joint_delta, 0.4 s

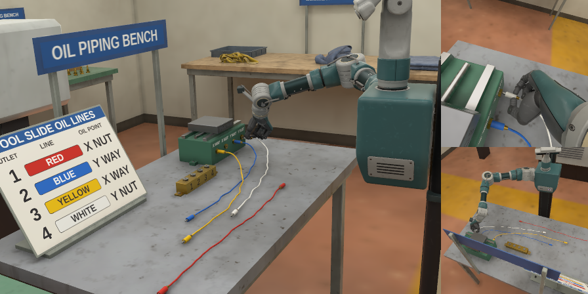R joints 103 61 -120 81 -113 69 -42, 624 -458 37, 44 16 -88, -16 -95 -26, 1, tips 18 35 107, 19 57 108, 6 44 65, -10 42 59, -21 41 53. Torso joints 586. Base. Camera -113 1278 619, 42 -85 -31, -90 -43 -5

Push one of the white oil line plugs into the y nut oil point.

R496489502485503498497499t500504498i501497498m500500500r500500500l500500500 B500500500
